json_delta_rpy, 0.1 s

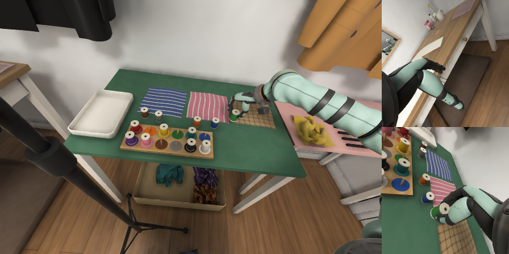R 565 -368 101, 0 0 -100, 92 38 0, 23, tips 13 21 104, 17 56 106, 4 56 105. L 431 528 167, 0 0 -100, -71 -70 0, 81, tips 13 10 103, 18 -89 104, 3 -89 105. Base. Head -20 32. Camera 240 -31 486, 59 -29 -75, -32 -94 11

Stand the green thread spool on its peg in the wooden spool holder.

{"right": {"position": {"x": 2.1, "y": 17.9, "z": 0.3}, "grip": 0.10}}
